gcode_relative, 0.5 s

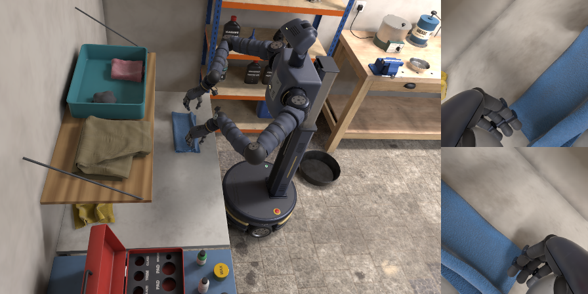R 511 -116 877, 0 0 -100, 98 19 0, 32, tips 15 23 124, 21 71 125, 4 70 125, -12 71 121, -28 73 109. L 506 145 876, 0 0 -100, -99 16 0, 32, tips 15 -23 124, 21 -70 125, 4 -70 125, -12 -71 122, -28 -73 109. Base. Camera 673 1385 2204, -16 -66 -73, -99 9 13

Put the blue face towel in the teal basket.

T1 G91 G1 X0.7 Y1.9 Z2.4 A0.0 B0.0 C1.0 S42.4
T1 M100 (thumb) 0.0 -9.4 0.3
T1 M100 (index) -0.1 9.6 0.4
T1 M100 (middle) 0.0 9.1 0.0
T1 M100 (ring) 0.0 9.2 0.1
T1 M100 (little) -0.7 8.3 -0.3
T2 G91 G1 X1.0 Y0.3 Z2.3 A0.0 B0.0 C0.0 S31.9
